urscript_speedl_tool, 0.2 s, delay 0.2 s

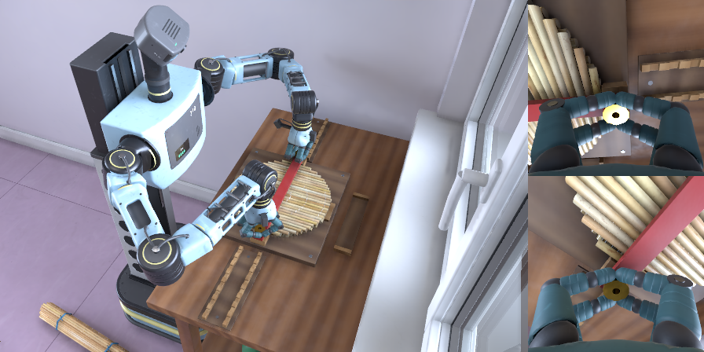R -5 1022 813, 0 100 0, 96 0 27, 0, tips 19 -7 108, 19 7 108, -19 8 108, -19 -7 108. L 120 1022 1125, 0 100 0, 47 0 88, 0, tips 19 6 108, 19 -7 109, -19 -7 108, -19 8 108. Base. Camera 1048, 0 70 71, 100 -1 0

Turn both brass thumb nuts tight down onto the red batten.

speedl(in_tool([0.000, 0.000, -0.002, 0.01, 0.00, 0.79]), a=5) # right
rq_move(254) # right
set_thumb([0.000, 0.000, 0.000]) # right
set_index([0.000, 0.000, 0.000]) # right
set_middle([0.000, 0.000, 0.000]) # right
set_ring([0.000, 0.000, 0.000]) # right
speedl(in_tool([0.000, 0.000, 0.000, 0.00, 0.00, 0.77]), a=5) # left
rq_move(255) # left
set_thumb([0.000, 0.000, 0.000]) # left
set_index([0.000, 0.000, 0.000]) # left
set_middle([0.000, 0.000, 0.000]) # left
set_ring([0.000, 0.000, 0.000]) # left
set_base([0.000, 0.000, 0.00])
